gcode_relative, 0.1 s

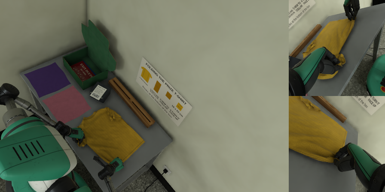R 372 -90 15, 4 7 -100, 100 8 5, 0, tips 17 47 120, 20 61 126, 4 59 125, -13 54 122, -28 56 110. L 280 178 16, -2 -8 -100, -88 47 -2, 0, tips 14 -38 126, 21 -53 126, 3 -51 125, -12 -47 122, -28 -49 109. Base. Camera 7 -356 1534, 48 30 -82, 74 -64 19

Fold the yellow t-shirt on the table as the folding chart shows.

G4 P0
